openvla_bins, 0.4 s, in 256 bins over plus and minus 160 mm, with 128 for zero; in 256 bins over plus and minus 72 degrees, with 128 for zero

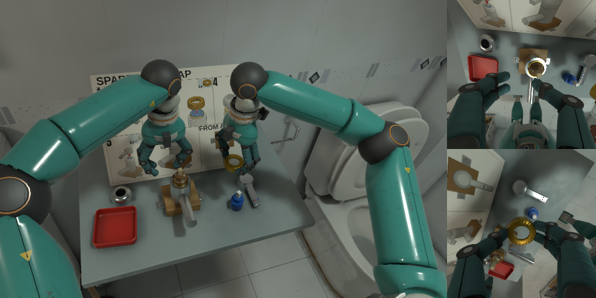R 26 28 778, -9 67 73, 69 57 -44, 39, tips 0 -29 145, 12 27 146, -12 27 146. L -134 37 738, -10 68 72, 95 -16 28, 35, tips 0 26 145, 12 -27 146, -12 -27 146. Camera 1583, 9 -68 -73

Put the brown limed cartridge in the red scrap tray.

203 128 144 126 144 144 48 128 127 129 128 128 128 128 128 128 149 138 154 128 128 128 60 128 126 128 128 132 128 128 132 128
